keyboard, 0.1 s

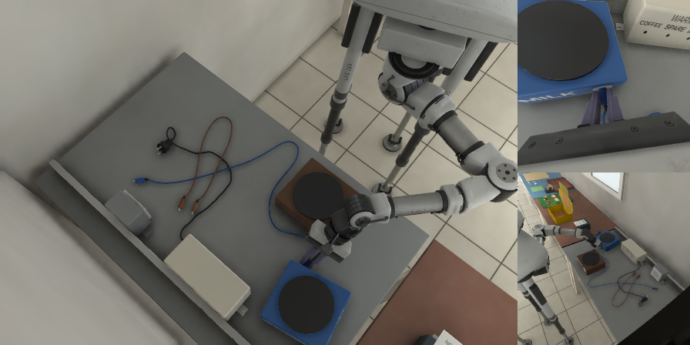R 125 1199 256, -50 78 -39, -83 -29 48, 12. Base. Camera 1247, -1 92 40, 100 1 0

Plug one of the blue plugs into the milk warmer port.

> i1 j2 x12
